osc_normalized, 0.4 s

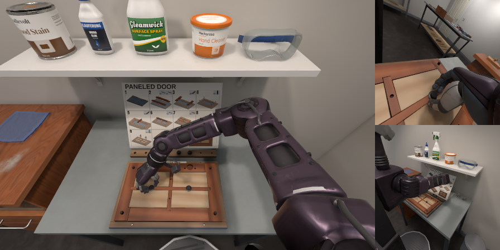R 358 82 48, -10 -5 -99, -34 94 -1, 22, tips 13 22 105, 20 57 105, 5 57 105, -8 35 52, -19 34 46. Base. Camera 129 -15 620, 66 -12 -74, -17 -98 0

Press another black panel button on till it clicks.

[-0.021, 0.053, 0.081, 0.035, -0.088, 0.000, 0.45, 0.000, 0.000, 0.000, 0.000, 0.000, 0.000, 0.000, 0.000, 0.000, 0.000, -0.009, 0.020, 0.006, -0.007, 0.015, 0.000, 0.000, 0.000]
